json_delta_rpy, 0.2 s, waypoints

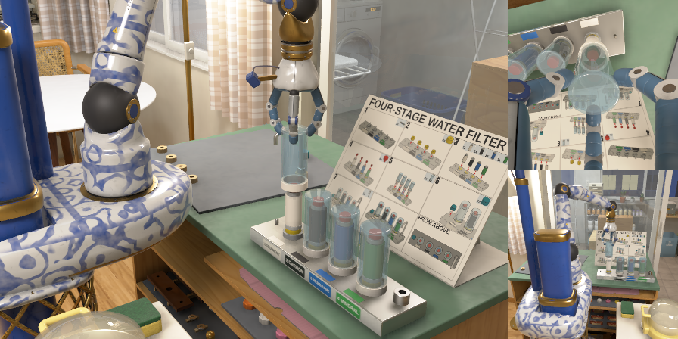R 353 -218 268, 0 1 -100, 66 75 1, 48, tips 0 -31 146, 28 16 146, -27 16 146. Base. Camera -338 -1121 659, 51 77 -38, 83 -55 -1

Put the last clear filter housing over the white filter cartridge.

{"arm": {"position": {"x": -0.2, "y": -0.1, "z": -13.2}, "rotation": {"roll": -0.6, "pitch": 1.0, "yaw": 0.0}, "grip": 0.23, "thumb": {"thumb_x": 0.0, "thumb_y": 14.2, "thumb_z": -4.7}, "index": {"index_x": -19.0, "index_y": -10.3, "index_z": -7.6}, "middle": {"middle_x": 19.8, "middle_y": -10.4, "middle_z": -8.0}}, "base": {"forward": 0.0, "left": -0.2, "turn_left": 0.0}}
